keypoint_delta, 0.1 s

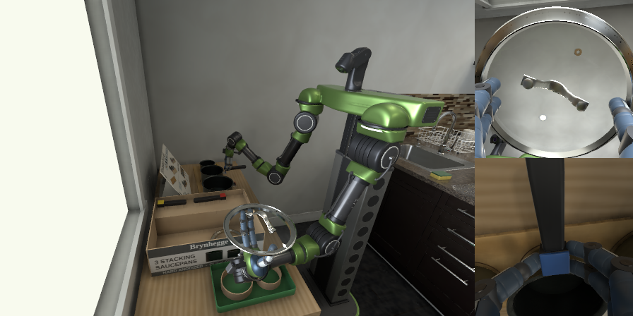R -52 665 1349, -14 99 -10, 28 -6 -96, 24, tips 0 -20 144, 12 21 146, -12 21 146. L 67 403 447, 0 -100 0, 41 0 -91, 122, tips 0 72 147, 12 -67 149, -12 -68 149. Base. Camera 768, 1 40 92, 100 -3 0

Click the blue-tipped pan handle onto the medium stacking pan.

R499503499504499485496500513t500524490i500476490m500478491 L500499500502499496498499505t500527484i500477489m500477489 B500500500
